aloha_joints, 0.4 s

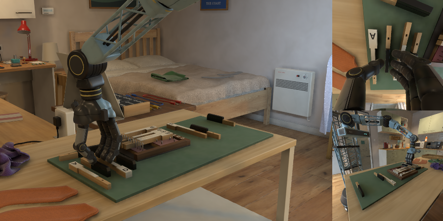R joints -48 85 -49 65 60 57 103, 808 321 64, -3 -5 -100, -31 -95 6, 16, tips 0 -21 176, 30 19 178, 0 18 178, -30 19 178. Torso joints 724. Camera 144 1132 473, 46 -85 -26, -88 -47 0
[-0.831, 1.479, -0.849, 1.133, 1.052, 1.002, 1.793, 0.10, 0.000, -0.021, 0.176, 0.030, 0.019, 0.178, 0.000, 0.018, 0.178, -0.030, 0.019, 0.178, 0.724]

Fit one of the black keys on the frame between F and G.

[-0.821, 1.502, -0.838, 1.111, 1.054, 0.989, 1.800, 0.11, 0.000, -0.021, 0.176, 0.030, 0.019, 0.178, 0.000, 0.019, 0.178, -0.030, 0.019, 0.178, 0.725]
